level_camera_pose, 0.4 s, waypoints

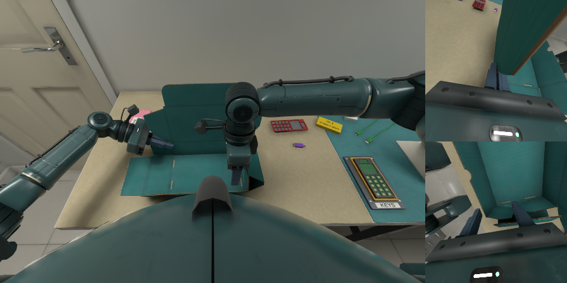R 57 427 239, 1 99 -12, 1 12 99, 66. L -143 476 359, 90 44 -2, 1 -5 -100, 2. Base. Head 0 52. Camera 536, 0 79 62, 100 0 0
R514607310501599488501512599066 L464619340590544498501495400002 B500500500 E500500

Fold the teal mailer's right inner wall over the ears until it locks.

R517608317500600496497504600044 L464621339588547499501497400001
